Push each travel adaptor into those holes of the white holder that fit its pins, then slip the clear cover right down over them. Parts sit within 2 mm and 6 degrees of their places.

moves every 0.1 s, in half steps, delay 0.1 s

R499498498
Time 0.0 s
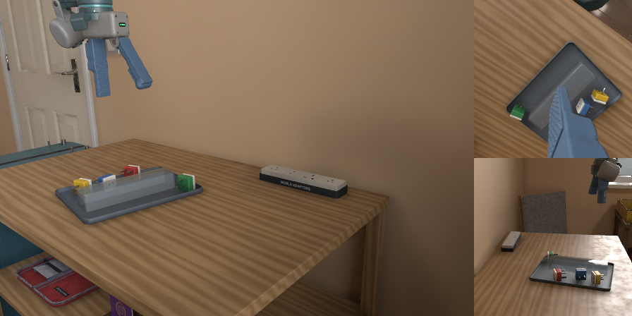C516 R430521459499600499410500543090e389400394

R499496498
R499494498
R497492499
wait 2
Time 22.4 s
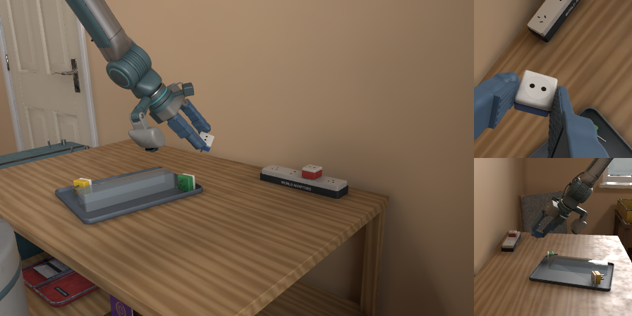C516 R477559500559577525476546415037e402438432

R628498503444532468500
R623498502449536476500
R613502501456538485500
R601506500468538494500
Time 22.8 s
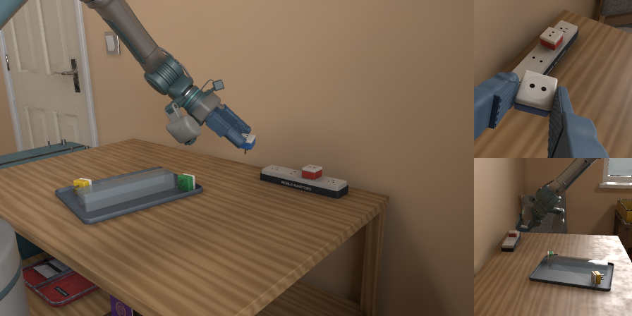C516 R503559501574565483464518409037e413456451

R588508501477536499500
R574514501486530504500
R562524502493526504500
R543532501498518501500
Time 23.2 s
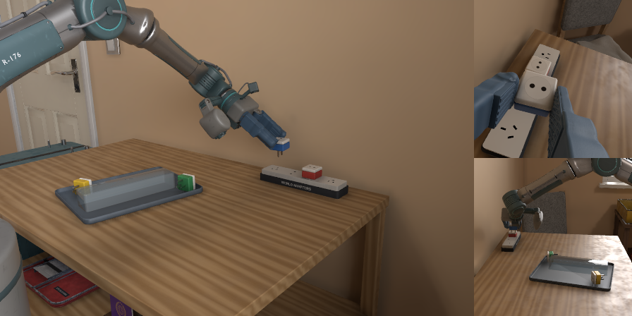C516 R520560502567559455443502418037e427483462

R519538498
R502526499502500499500
R496510498
R497500500
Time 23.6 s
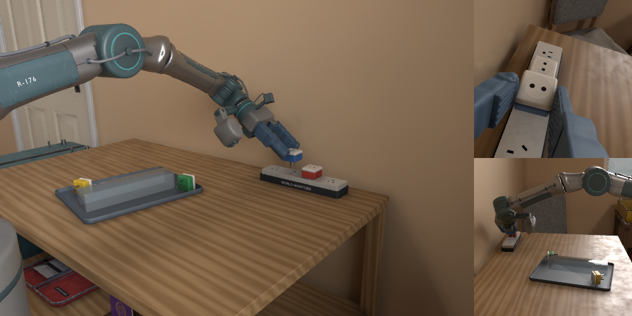C516 R528568502561559447434500425037e432498465

hold
hold
R497498497
R497504497
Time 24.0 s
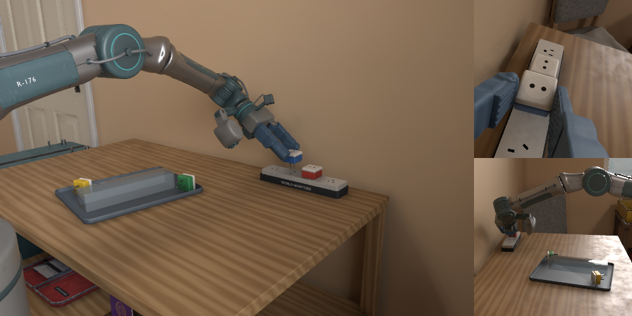C516 R528569502561560448435500424037e432499465

R499506496500502500500
R499506496
R499504496
R497504497
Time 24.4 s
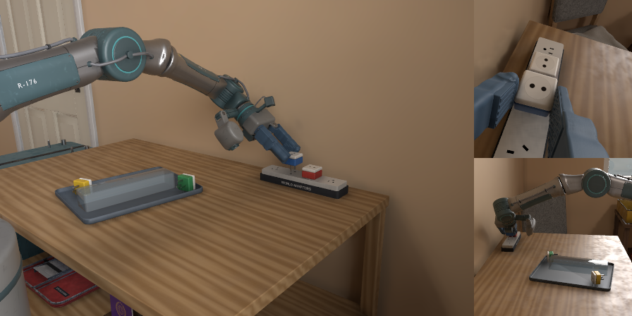C516 R528570502560560447434500425037e432500465

R496506498
R497508500
R497508500
R497508500
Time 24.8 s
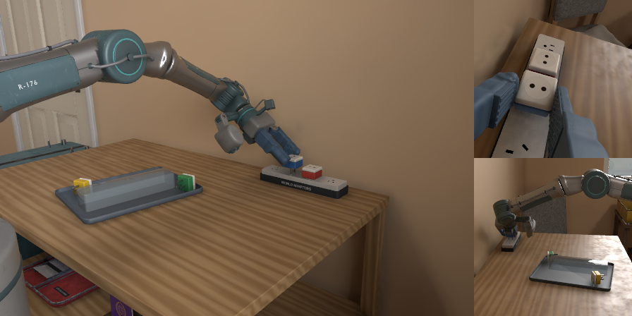C516 R528572502560560447434500425037e433501465

R497512500
R497508500
R497508500
R496508498
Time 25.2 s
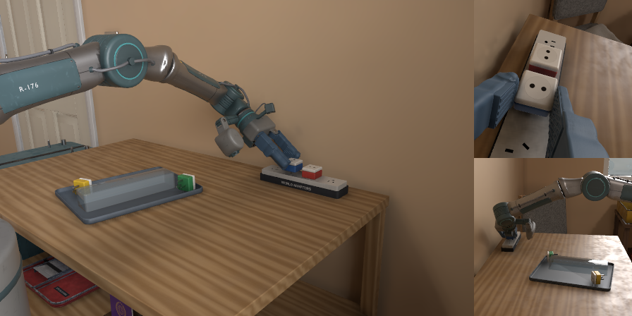C516 R528575502560560447434500425037e433503466

R496508498
R497504497
hold
hold
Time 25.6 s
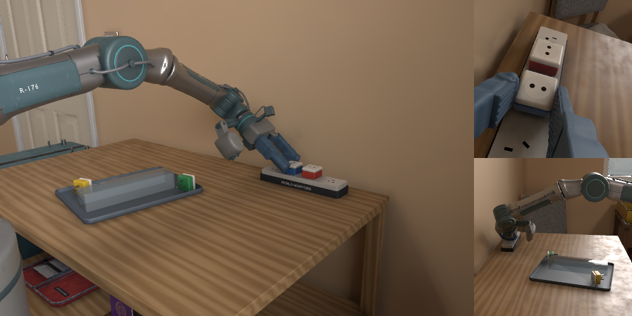C516 R528576502560560447434500425037e433504466

R499500498
R499498498500500500510
R499498498500500500508
hold
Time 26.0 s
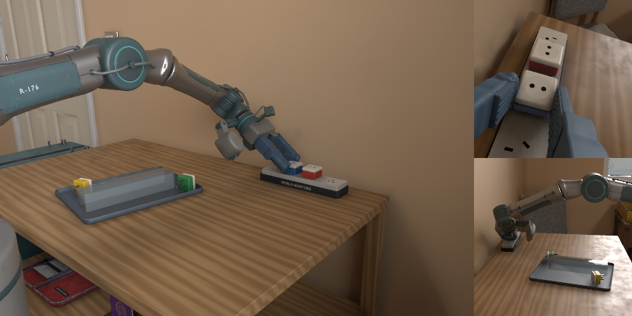C516 R528576502560559447434500425043e433505466

hold
hold
hold
hold
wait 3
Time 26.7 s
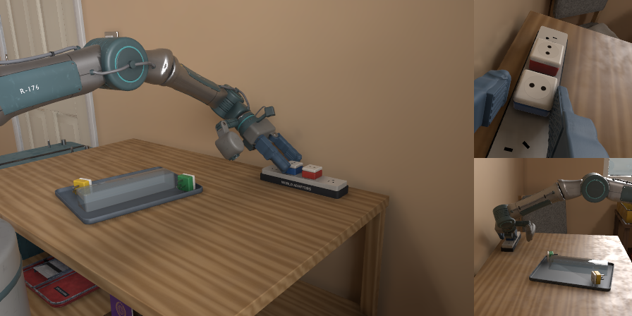C516 R528576502560560447434500425045e433505466

R496494498
hold
hold
hold
R492488499
